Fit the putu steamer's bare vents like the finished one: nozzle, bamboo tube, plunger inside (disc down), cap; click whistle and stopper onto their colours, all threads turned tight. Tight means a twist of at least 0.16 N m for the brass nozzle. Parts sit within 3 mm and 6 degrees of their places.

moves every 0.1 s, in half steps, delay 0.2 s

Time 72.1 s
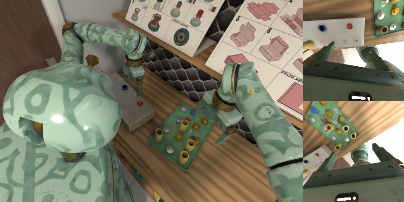C550 R557613318500600501540500408110e557564245 L493630379500600500540500408110e427587409

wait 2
R496500502503502503500
R492500504506506505500
R488502508508508509500e504502493 L498498499
R483502512511512515500e503500490
R476500514515516520500e507504485
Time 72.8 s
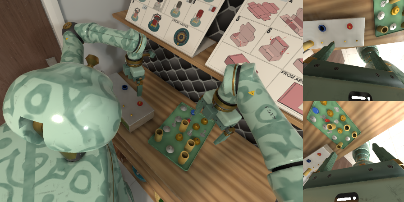C550 R556613318498600504537504407110e558565245 L493630379500600500540499408110e428587409

R470498517518520525500e512512482
R467494522520526529500e512510476
R461488525522532533500e513512475
R456478528522536542500e516518472
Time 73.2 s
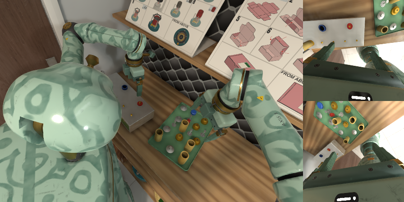C550 R551613322483597516523520405110e559566242 L493630379500600500540499408110e427587409

R456468531523542550500e515518469
R458456535523548560500e515518463
R464442535521552569500e516522459
R473428532517556576500e516524456
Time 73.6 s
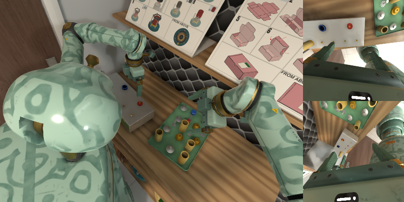C550 R542608329461583540485537408110e562568236 L493630379500600500540499408110e427587409

R486418530514560584500e515528453
R504410527510564594500e514528449
R526404522506566606500e511528452
R551406514502564613500e509530448
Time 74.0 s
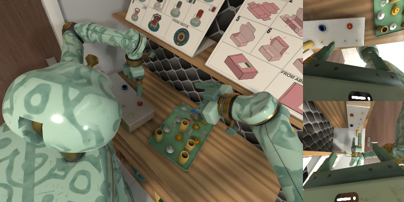C550 R538590336445542572425514435110e566574225 L493630379500600500540499408110e427587409

R577416504500564622500e511534446
R600430492498562628500e506532445
R617454477497560632500e503536446
R629484466497560635500
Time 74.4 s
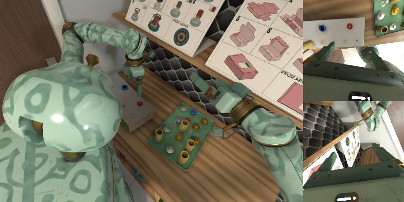C550 R550573338463505593419450470110e567578217 L493629379500600500540499408110e427587409

R635514453498560638500
R629544438499558636500e493530445
R616576425499558634500e492534447
R597602414497560630500e489532447
